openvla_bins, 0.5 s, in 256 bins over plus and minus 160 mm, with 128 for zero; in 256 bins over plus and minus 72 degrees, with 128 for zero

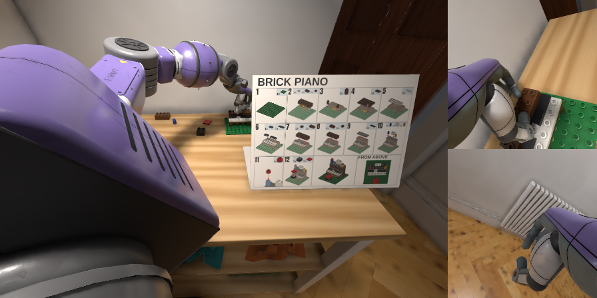R 527 273 -223, 1 76 64, 98 11 -14, 7, tips 17 31 107, 18 63 108, 6 44 74, -10 40 66. L 82 -161 721, 1 77 64, -64 50 -58, 15, tips 16 -25 107, 17 -67 108, 6 -44 67, -10 -42 60. Base. Head 60 40. Camera 392, 0 -77 -64

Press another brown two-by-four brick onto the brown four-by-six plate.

128 128 128 128 128 128 17 128 128 128 128 128 128 128 128 128 128 128 128 128 136 135 128 128 128 1 128 127 128 128 129 127 128 128 125 128 128 126 128 128 128 128 128
